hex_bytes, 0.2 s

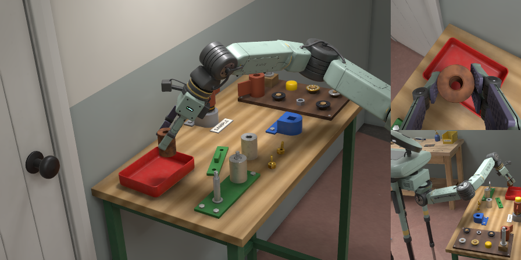R -124 739 1354, -58 82 2, 5 1 100, 42. Base. Camera 867, -3 47 88, 100 7 0

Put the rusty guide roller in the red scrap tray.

8408AA8F37CA804824B9C800800800
